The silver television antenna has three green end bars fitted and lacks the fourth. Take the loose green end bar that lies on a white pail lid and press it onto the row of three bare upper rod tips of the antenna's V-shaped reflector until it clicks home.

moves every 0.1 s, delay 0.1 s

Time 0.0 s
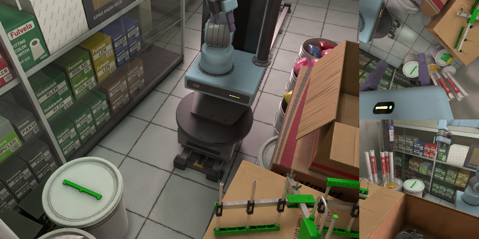C546 R534616444529595490539479410072e537573530

hold
B505500500
B517500500
B531500500
B537500500
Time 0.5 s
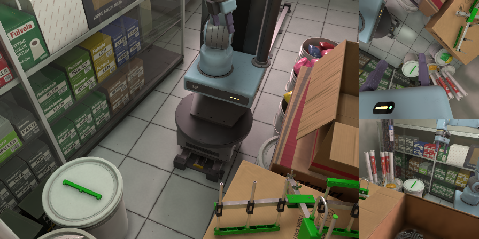C546 R532616440529595490539479410072e536573527

B531500500
B516500500
hold
hold
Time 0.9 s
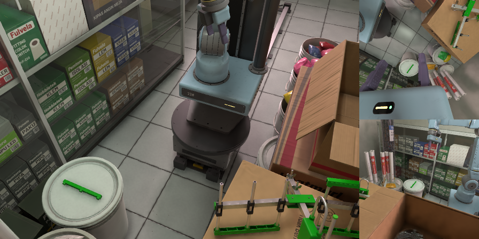C546 R528616430529595490539479410072e531573515

hold
hold
hold
R490511499500497504500
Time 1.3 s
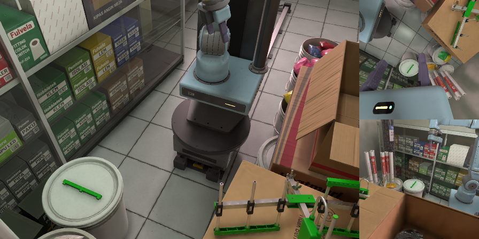C546 R528616431529595490539479410072e531573516

R479522497500494508500
R469532495501491511500
R463538495502488513500
R461540495503486513500
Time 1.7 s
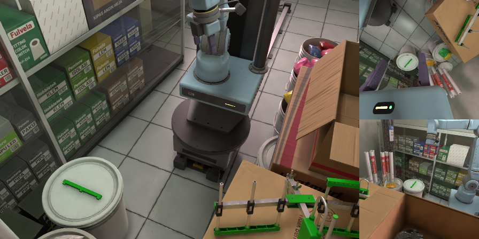C546 R520624430520598493548483414072e530573513

R462539496503486513500
R463539496504486512500
R463539496505486512500
R464538495506485511500
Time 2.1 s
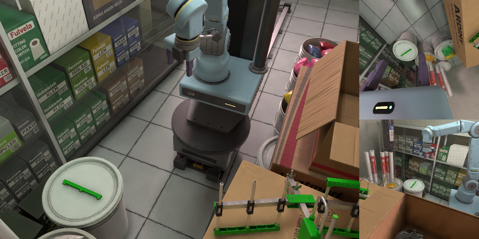C546 R501644427501600501569500428072e527575505

R465536496506485510500
R465536496506485509500
R465536496507484509500
R467535496507484508500
